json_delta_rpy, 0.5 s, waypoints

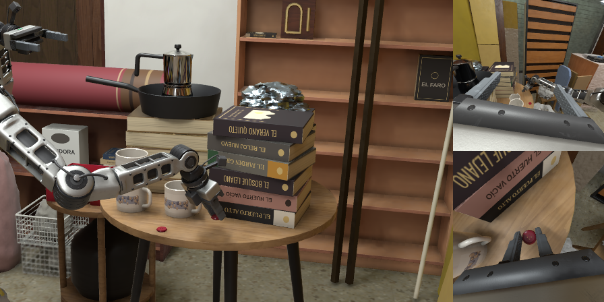R 567 -477 53, 55 -1 -84, -3 -100 0, 29. L 326 -10 482, 41 -91 -7, -90 -39 -17, 110. Camera -441 -1627 652, 65 72 -27, 75 -66 3

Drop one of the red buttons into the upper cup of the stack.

{"right": {"position": {"x": -46.8, "y": 126.5, "z": 127.9}, "rotation": {"roll": 1.2, "pitch": 4.2, "yaw": 8.4}, "grip": 0.17}, "left": {"position": {"x": 0.2, "y": -0.1, "z": -0.1}}}
